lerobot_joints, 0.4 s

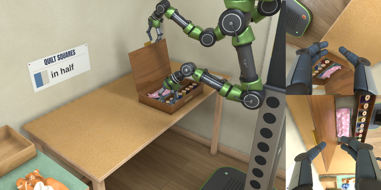R joints -18 50 77 -12 -87 -165, 736 -31 399, 2 -1 -100, -100 0 -2, 37, tips 0 -27 146, 12 26 147, -12 26 147. L joints 10 -26 136 -16 -62 -152, 388 300 183, 21 1 -98, 80 57 17, 27, tips 0 23 145, 12 -21 146, -12 -21 146. Torso joints 739. Base. Camera -409 1418 965, 58 -66 -48, -76 -64 -4
{"right_j1.pos": -18.2, "right_j2.pos": 49.8, "right_j3.pos": 76.7, "right_j4.pos": -12.3, "right_j5.pos": -86.9, "right_j6.pos": -165.4, "right_grip.pos": 29, "right_thumb_x.pos": 0.0, "right_thumb_y.pos": -27.5, "right_thumb_z.pos": 145.8, "right_index_x.pos": 11.5, "right_index_y.pos": 26.2, "right_index_z.pos": 146.8, "right_middle_x.pos": -11.5, "right_middle_y.pos": 26.3, "right_middle_z.pos": 146.7, "left_j1.pos": 10.3, "left_j2.pos": -25.8, "left_j3.pos": 135.9, "left_j4.pos": -16.0, "left_j5.pos": -62.1, "left_j6.pos": -152.0, "left_grip.pos": 21, "left_thumb_x.pos": 0.0, "left_thumb_y.pos": 22.8, "left_thumb_z.pos": 145.3, "left_index_x.pos": 11.5, "left_index_y.pos": -21.1, "left_index_z.pos": 146.4, "left_middle_x.pos": -11.5, "left_middle_y.pos": -21.3, "left_middle_z.pos": 146.3, "t1.pos": 739.1, "forward.pos": 0.0, "left.pos": 0.0, "turn_left.pos": 0.0}

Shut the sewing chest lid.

{"right_j1.pos": -16.7, "right_j2.pos": 60.9, "right_j3.pos": 53.4, "right_j4.pos": -10.7, "right_j5.pos": -77.6, "right_j6.pos": -164.3, "right_grip.pos": 29, "right_thumb_x.pos": 0.0, "right_thumb_y.pos": -27.6, "right_thumb_z.pos": 145.8, "right_index_x.pos": 11.5, "right_index_y.pos": 26.3, "right_index_z.pos": 146.7, "right_middle_x.pos": -11.5, "right_middle_y.pos": 26.4, "right_middle_z.pos": 146.7, "left_j1.pos": 10.3, "left_j2.pos": -25.9, "left_j3.pos": 136.0, "left_j4.pos": -16.0, "left_j5.pos": -62.0, "left_j6.pos": -152.0, "left_grip.pos": 22, "left_thumb_x.pos": 0.0, "left_thumb_y.pos": 23.1, "left_thumb_z.pos": 144.7, "left_index_x.pos": 11.5, "left_index_y.pos": -21.2, "left_index_z.pos": 146.4, "left_middle_x.pos": -11.5, "left_middle_y.pos": -21.4, "left_middle_z.pos": 146.3, "t1.pos": 739.0, "forward.pos": -0.2, "left.pos": 0.1, "turn_left.pos": 0.0}
